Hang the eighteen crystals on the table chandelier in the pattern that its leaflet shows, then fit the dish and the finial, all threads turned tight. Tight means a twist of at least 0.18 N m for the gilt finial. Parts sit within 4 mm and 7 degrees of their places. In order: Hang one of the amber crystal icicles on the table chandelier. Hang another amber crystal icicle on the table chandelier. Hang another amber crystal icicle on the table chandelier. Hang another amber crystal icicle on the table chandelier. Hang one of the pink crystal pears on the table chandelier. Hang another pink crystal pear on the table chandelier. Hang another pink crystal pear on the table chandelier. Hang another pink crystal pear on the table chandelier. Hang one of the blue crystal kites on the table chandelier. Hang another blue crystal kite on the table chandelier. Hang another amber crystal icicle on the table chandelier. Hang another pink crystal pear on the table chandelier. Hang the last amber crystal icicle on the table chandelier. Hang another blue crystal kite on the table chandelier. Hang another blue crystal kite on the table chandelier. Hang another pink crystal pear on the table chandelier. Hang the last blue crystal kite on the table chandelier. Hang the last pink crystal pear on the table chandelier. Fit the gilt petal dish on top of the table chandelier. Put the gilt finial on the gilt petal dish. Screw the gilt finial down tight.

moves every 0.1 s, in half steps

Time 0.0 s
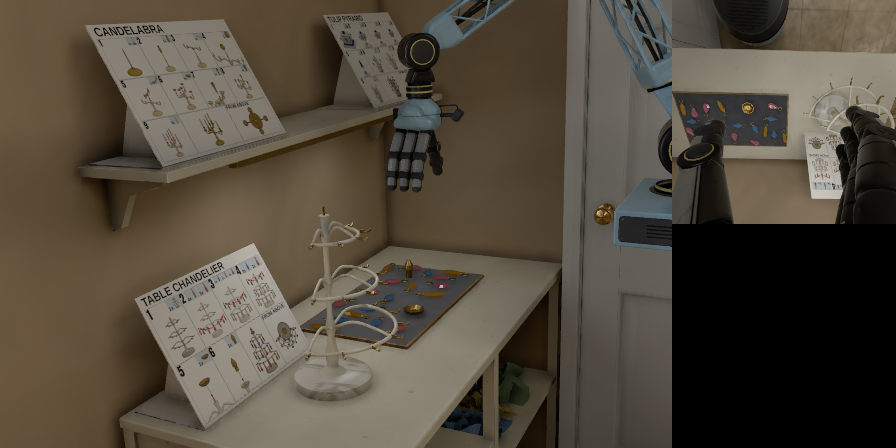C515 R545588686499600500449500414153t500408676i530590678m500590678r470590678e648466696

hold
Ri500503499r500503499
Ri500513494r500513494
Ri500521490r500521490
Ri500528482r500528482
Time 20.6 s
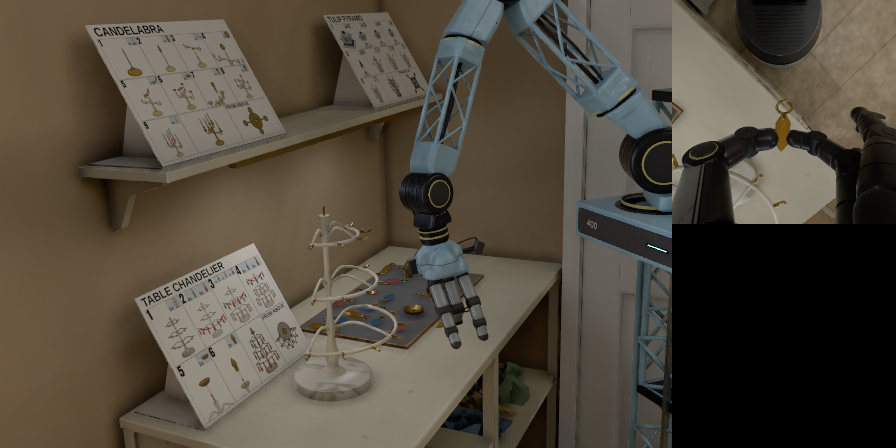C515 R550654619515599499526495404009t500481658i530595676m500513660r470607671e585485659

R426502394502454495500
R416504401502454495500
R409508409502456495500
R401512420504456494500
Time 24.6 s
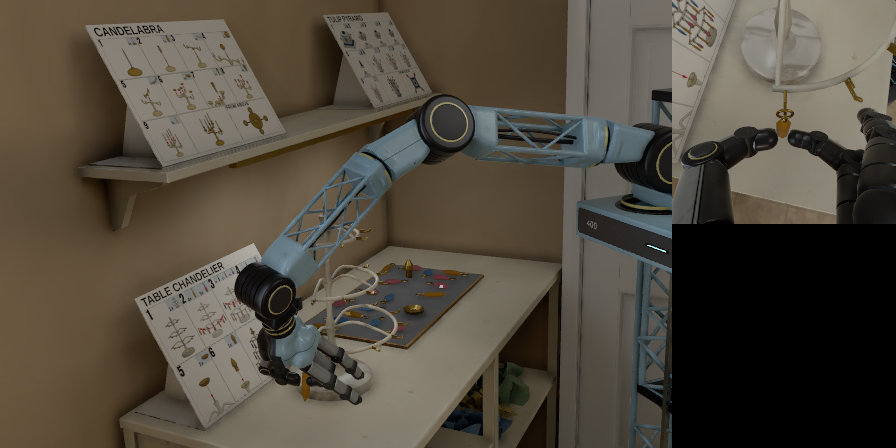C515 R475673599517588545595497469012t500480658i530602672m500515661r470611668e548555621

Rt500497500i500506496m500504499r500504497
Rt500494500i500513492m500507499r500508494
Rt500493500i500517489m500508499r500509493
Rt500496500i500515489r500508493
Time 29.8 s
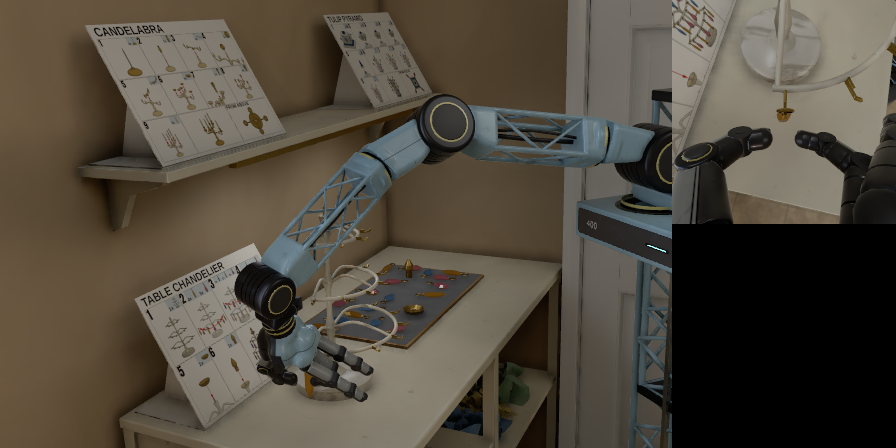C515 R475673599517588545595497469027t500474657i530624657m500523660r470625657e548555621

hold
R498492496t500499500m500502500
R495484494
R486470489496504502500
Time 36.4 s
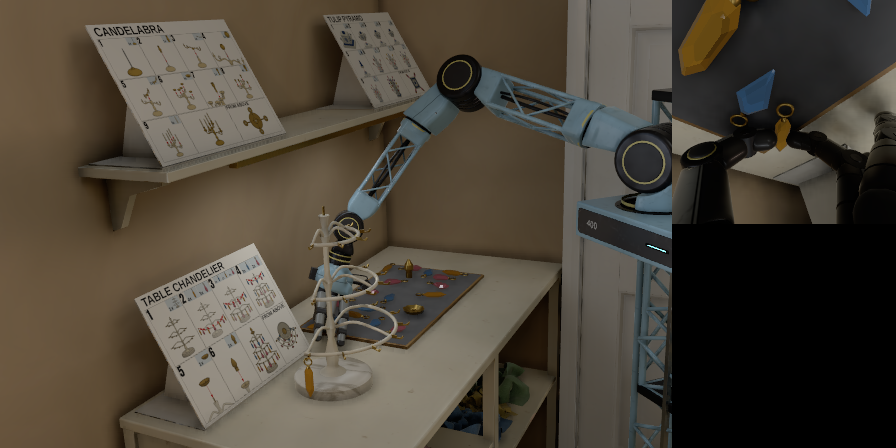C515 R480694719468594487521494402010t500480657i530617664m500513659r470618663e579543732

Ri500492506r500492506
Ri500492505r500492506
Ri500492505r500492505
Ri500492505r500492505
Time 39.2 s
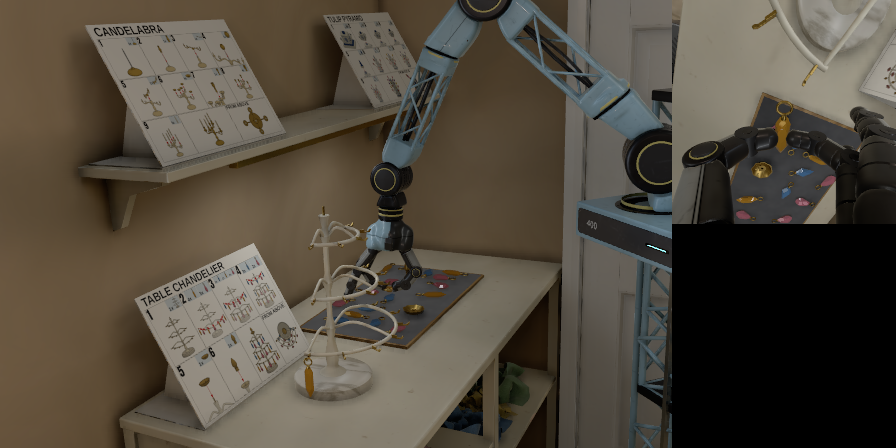C515 R525660693493600497402494521009t500481658i530595676m500513660r470595676e583491677

R544482451487560502500
R543480447488560504500
R543482444488558504500
R539484440488558504500
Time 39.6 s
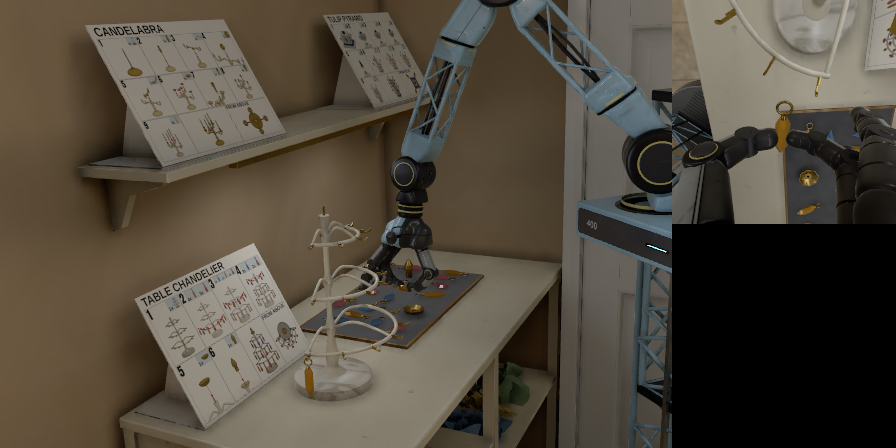C515 R534656682487599493421494560009t500481658i530595676m500513660r470595676e589484673

R535486437489558505500
R534488435491560509500
R532490430491560509500
R528492427492558511500
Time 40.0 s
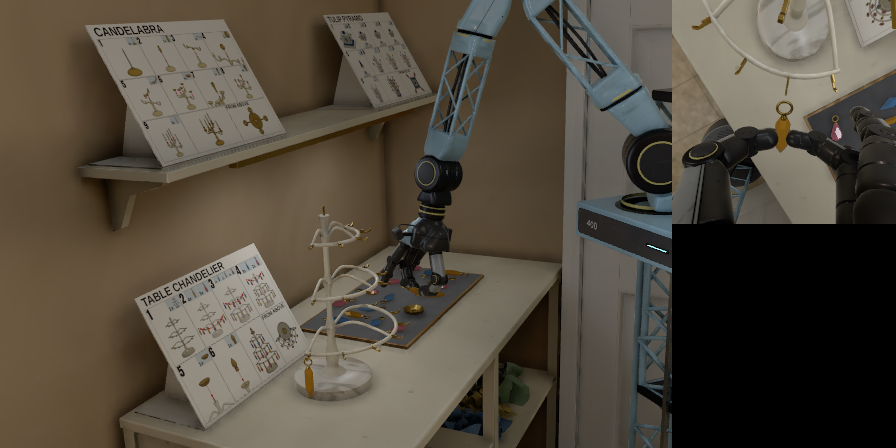C515 R540654668478597494454495589009t500481658i530595676m500513660r470595676e595479670

R522494424494558510500
R519498418495558512500
R512500413497556513500
R507504413497556513500
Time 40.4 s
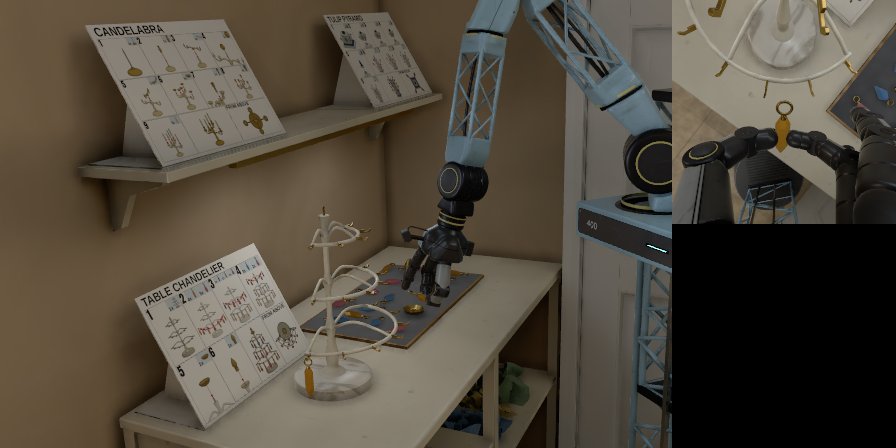C515 R543653651469595503494495600009t500481658i530595676m500513660r470595676e596478670

R500506408499556512500
R496510403500556513500
R488514401503554514500
R479520401505554513500
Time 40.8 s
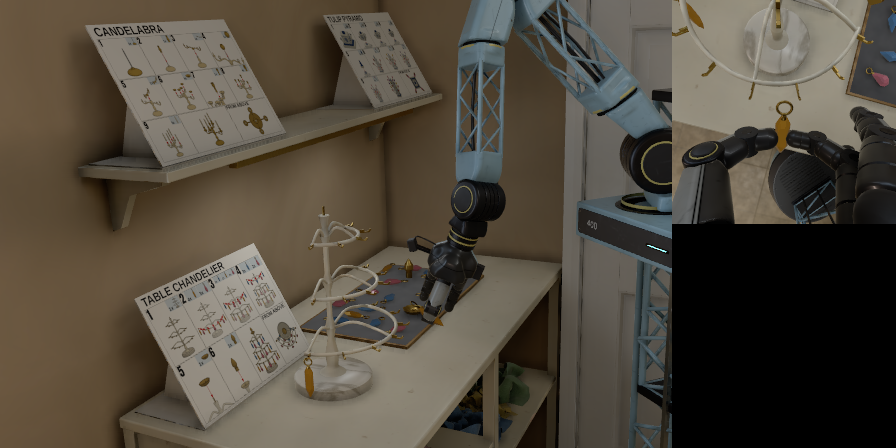C515 R542656632464592516534497594009t500481658i530595676m500513660r470595676e587483660

R469524399506552512500
R462528398506550512500
R456532401508548512500
R447536408508548512500
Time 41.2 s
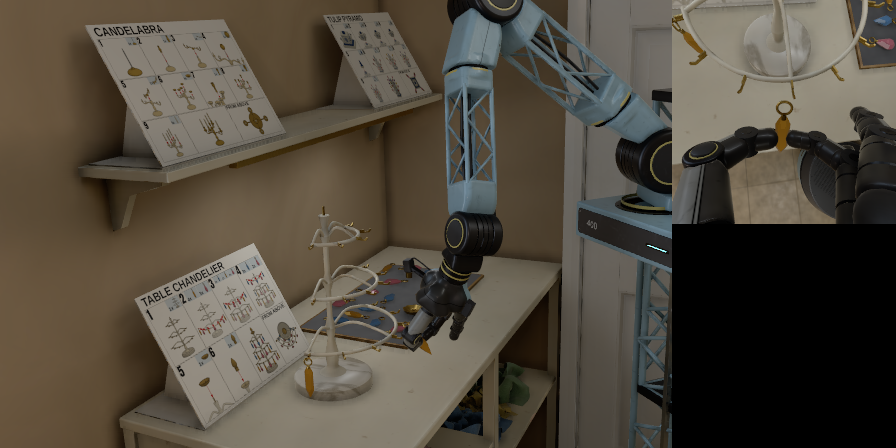C515 R534662612466588534566497575009t500481658i530595676m500513660r470595676e575496641

R444538416510544511500
R449534436509534509500
R462528456507524505500
R475516477505514504500
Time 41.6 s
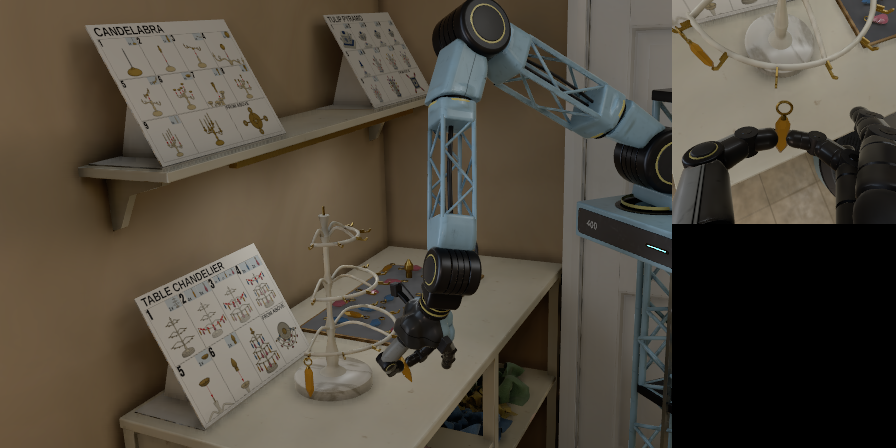C515 R525668600471584546582496558009t500481658i530595676m500513660r470595676e565511627

R485508488502508504500t500505497i500499500m500493497r500499500
R493504495t500504498i500501499m500496499r500501499
Ri500504498r500504498
Ri500506497r500506497
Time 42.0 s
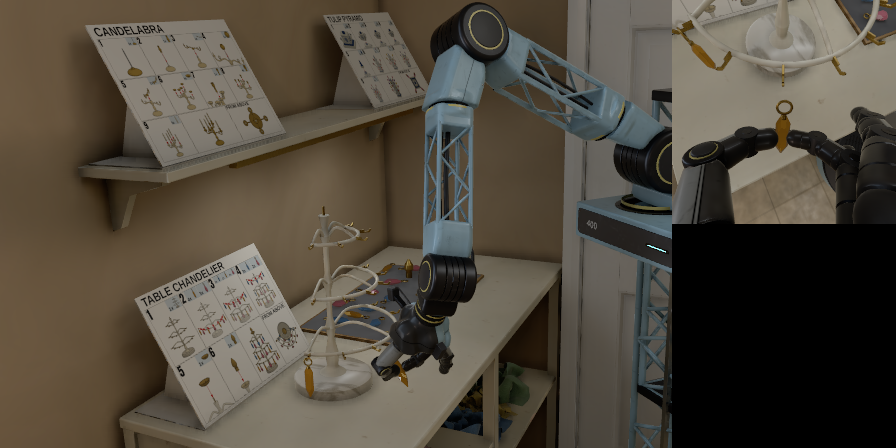C515 R523669599471583547583497556009t500481658i530596675m500513661r470596675e564513624

Ri500506497m500495498r500506497
R500498500501500502500
hold
R496498506
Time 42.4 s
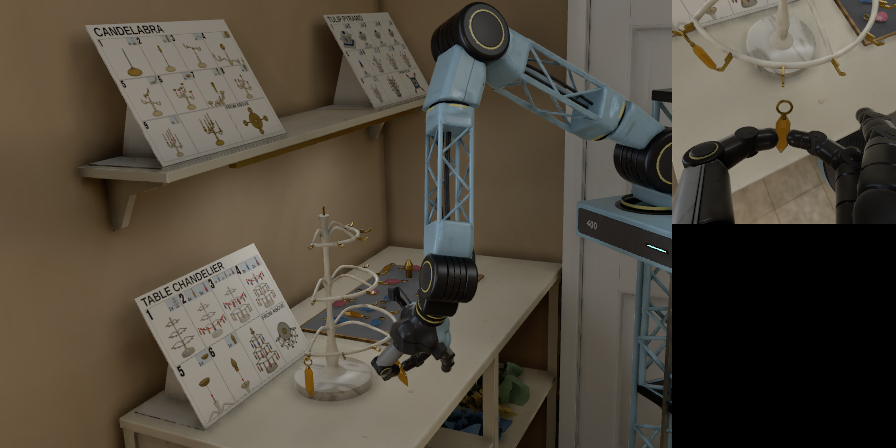C515 R523669599470583548583498556009t500481658i530601673m500513661r470601673e564513624

R488498517502500499500
R484498522504498498500e493506517
R485500519505498497500e491508513
R488502515504498500500
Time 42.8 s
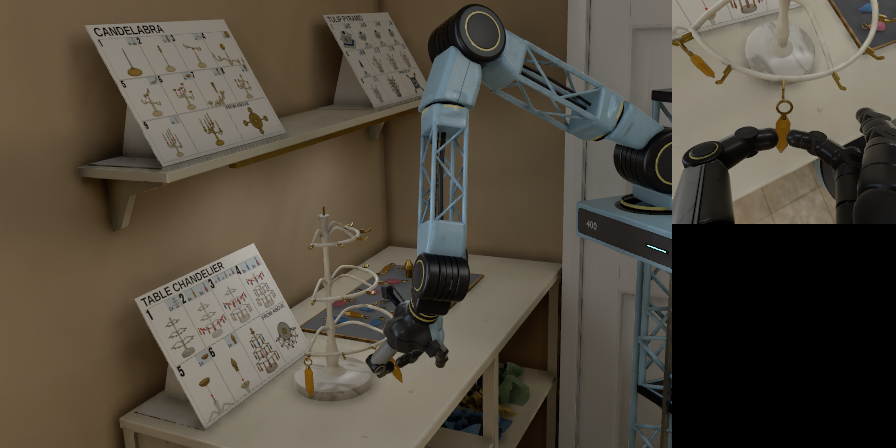C515 R520669603471582549582495557009t500481658i530601673m500513661r470601673e563514626

R488504513504500503500
R492508511504500503500
R495512507504502503500
R497512504504502503500
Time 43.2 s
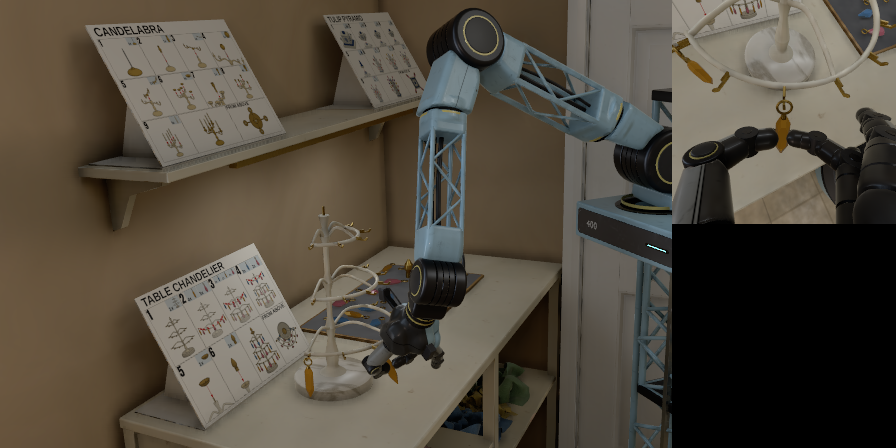C515 R518670605470580552583495556009t500481658i530601673m500513661r470601673e562516626

R497512504502500504500
R497508504502500504500
R497504504
R496502502
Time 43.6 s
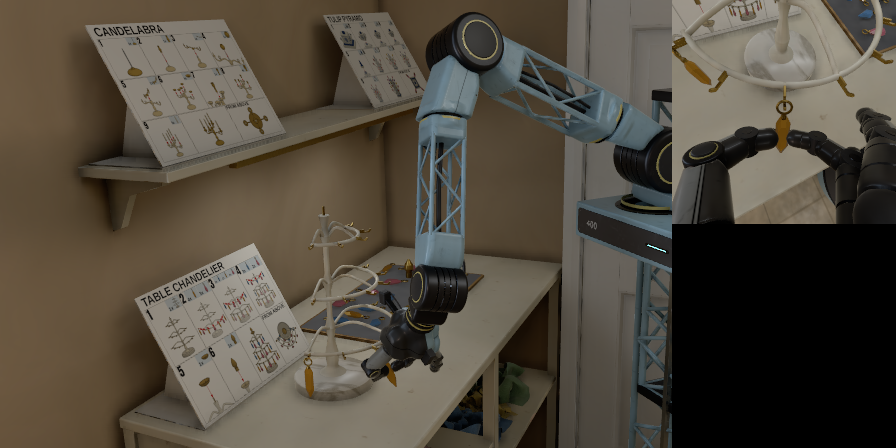C515 R518672606469579553583496556009t500481658i530601673m500513661r470601673e562518624

hold
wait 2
Rt500502499i500501500m500496498r500501500
Rt500501499m500499499
Rt500499500i500499500m500501500r500499500
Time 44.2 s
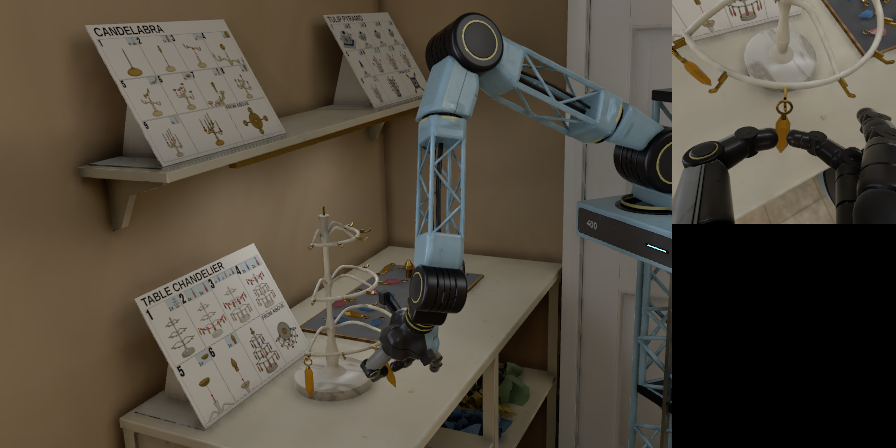C515 R518672606469579553583496556010t500481658i530602673m500513661r470602673e561518624

Ri500499500r500499500
Rt500499500m500501500
Rt500498500m500501500
Rt500496500i500511494m500506499r500511494
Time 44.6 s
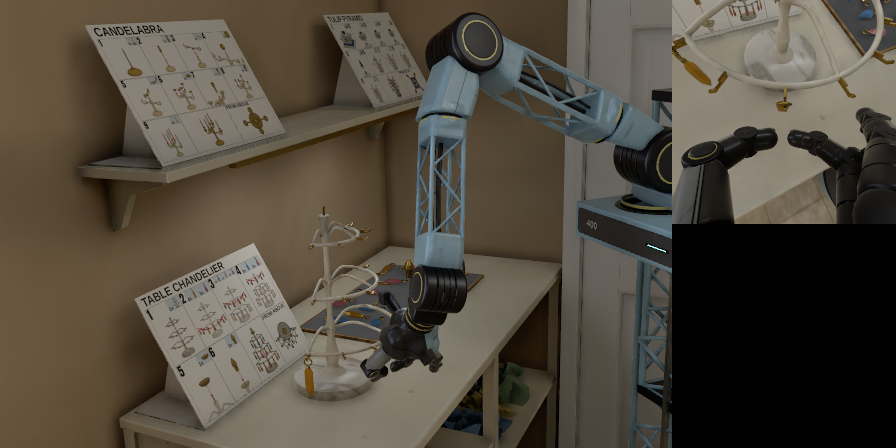C515 R518672606469579553583496556012t500480658i530601673m500515661r470601673e561518624

Rt500493500i500517489m500509499r500517489
Ri500518488r500518488
Rt500497500i500513491r500514490
Ri500508494r500508494
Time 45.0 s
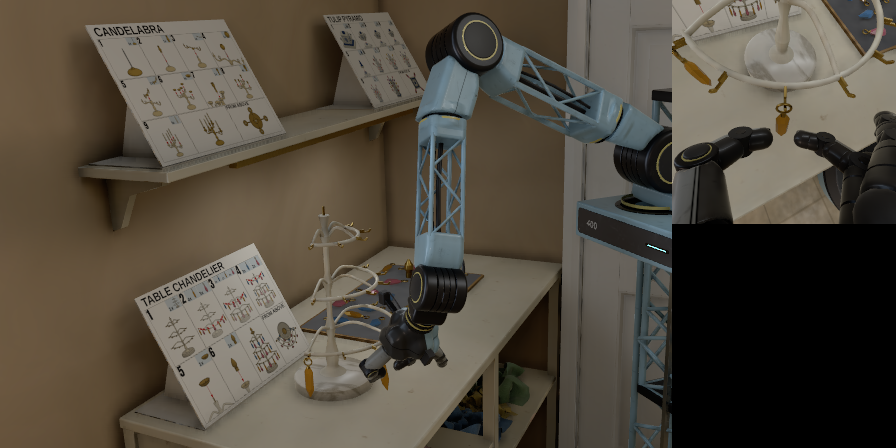C515 R518672606469579553583496556026t500474658i530619661m500523660r470619661e561518624

Ri500505496r500505496
hold
Ri500504496
Rr500501499
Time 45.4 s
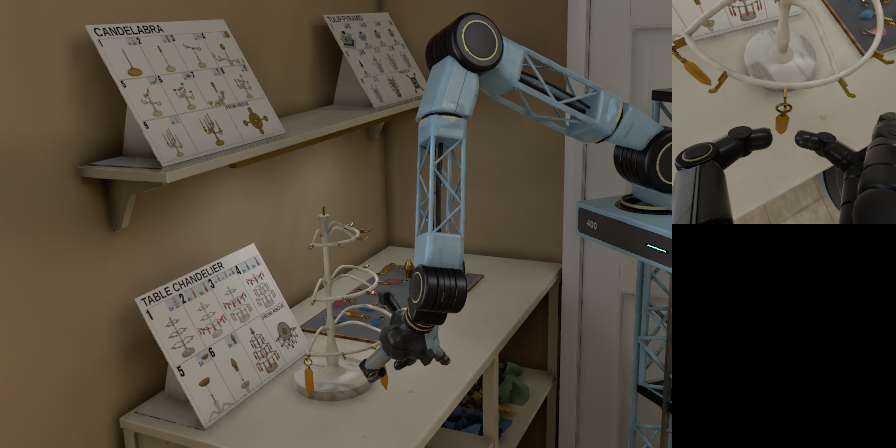C515 R518672606469579553583496556027t500474658i530622660m500524660r470624658e561518624

hold
Ri500504496
hold
hold
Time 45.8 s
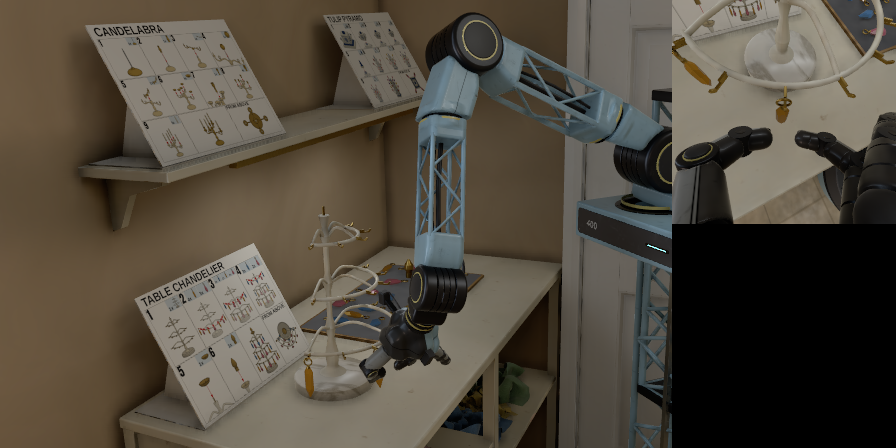C515 R518672606469579553583496556027t500474658i530622660m500524660r470624657e561518624

hold
hold
hold
hold
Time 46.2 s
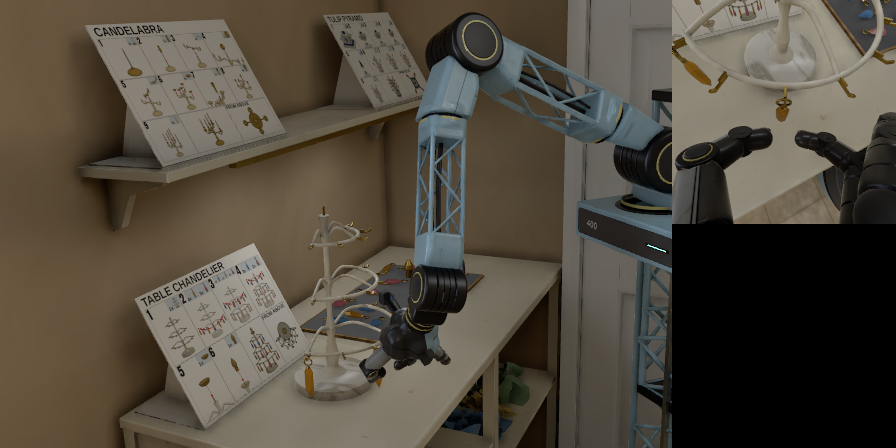C515 R518672606469579553583496556027t500474658i530622660m500524660r470624657e561518624

hold
hold
hold
hold
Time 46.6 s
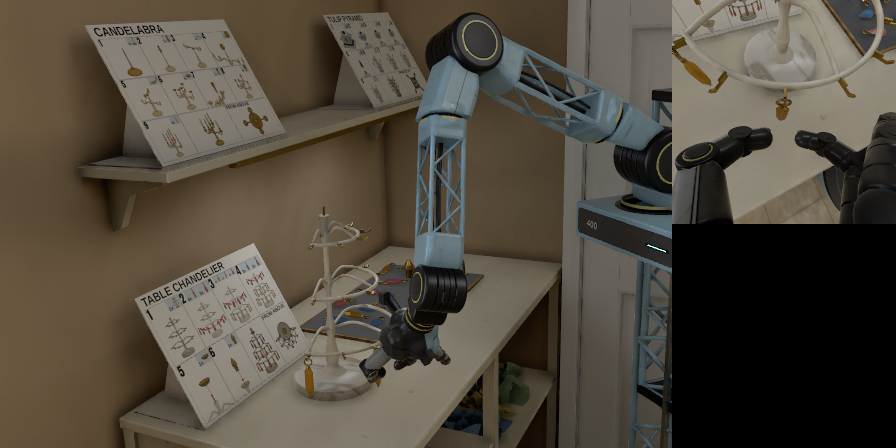C515 R518672606469579553583496556027t500474658i530622660m500524660r470624657e561518624

hold
hold
hold
hold
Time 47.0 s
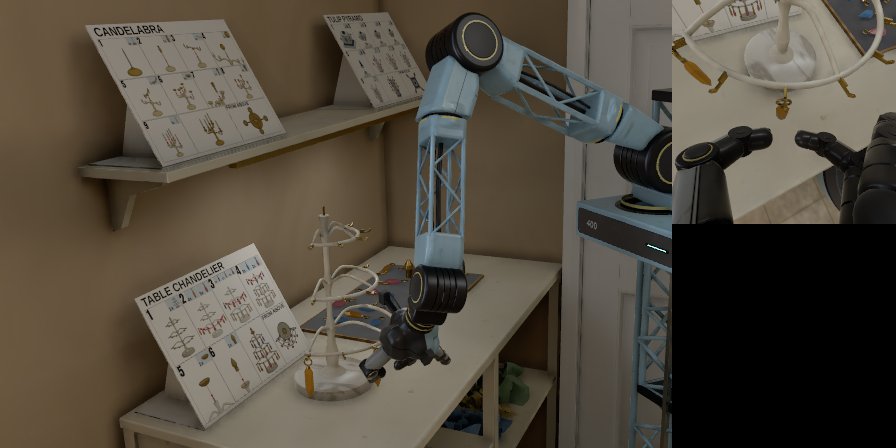C515 R518672606469579553583496556027t500474658i530622660m500524660r470624657e561518624

hold
hold
hold
hold
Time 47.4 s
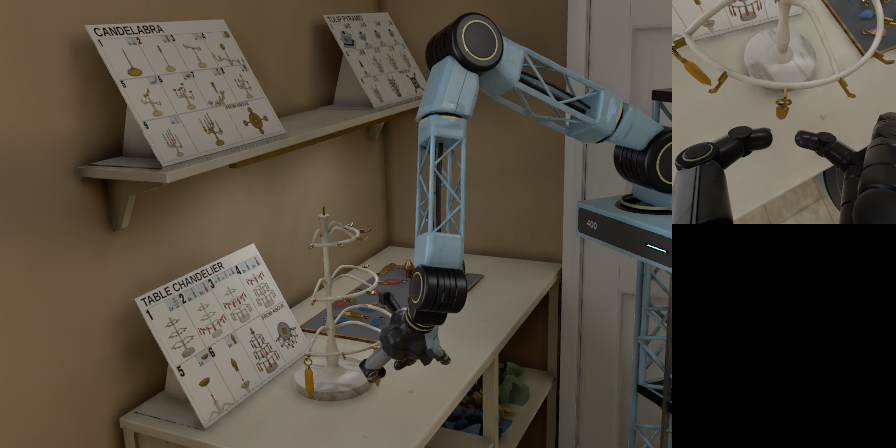C515 R518672606469579553583496556027t500474658i530622660m500524660r470624657e561518624

hold
hold
hold
hold
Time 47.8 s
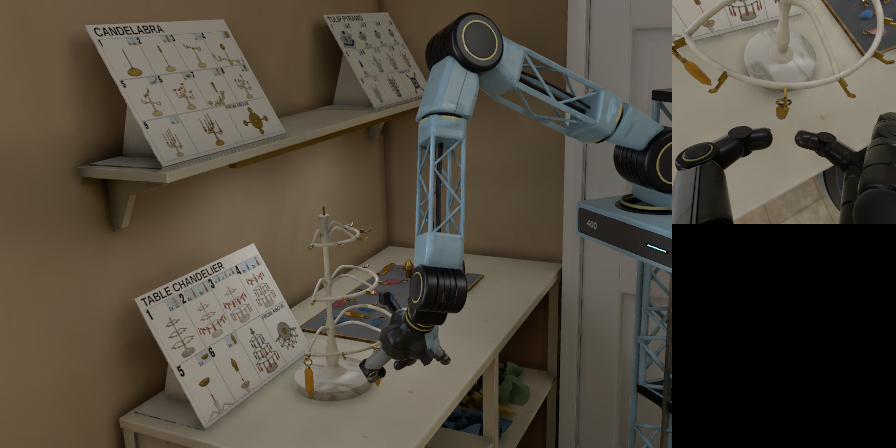C515 R518672606469579553583496556027t500474658i530622660m500524660r470624657e561518624

hold
hold
hold
hold
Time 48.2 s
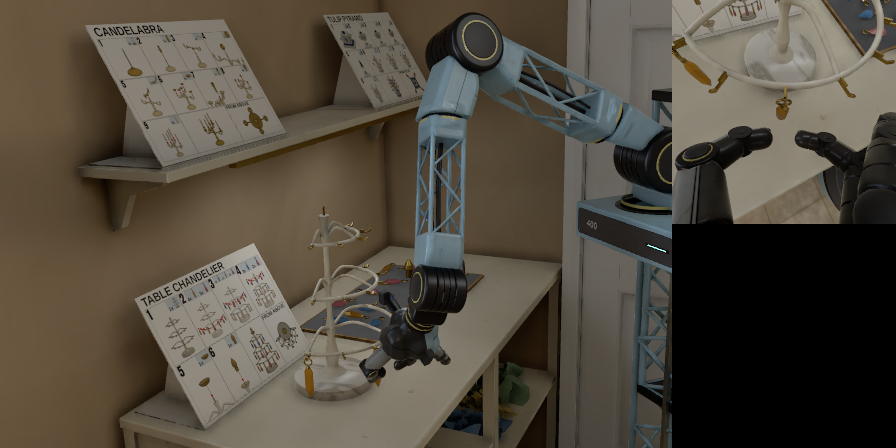C515 R518672606469579553583496556027t500474658i530622660m500524660r470624657e561518624

hold
hold
hold
hold
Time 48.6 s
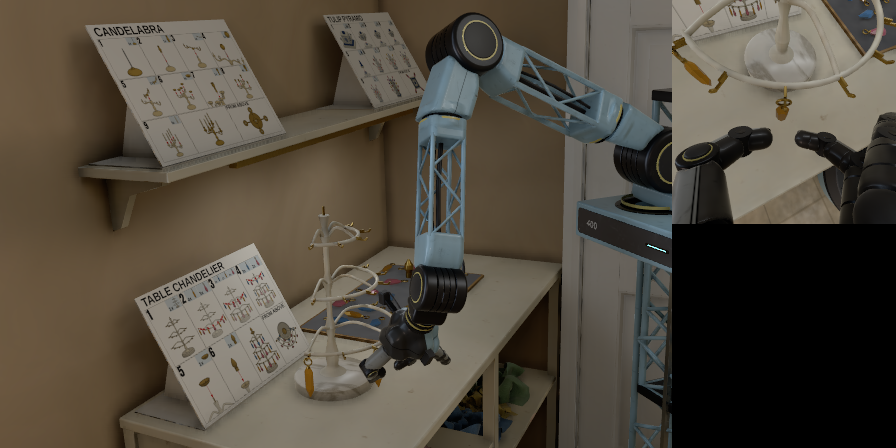C515 R518672606469579553583496556027t500474658i530622660m500524660r470624657e561518624

R503492496
R510486493
R523480493497490499500
R538482501496478497500
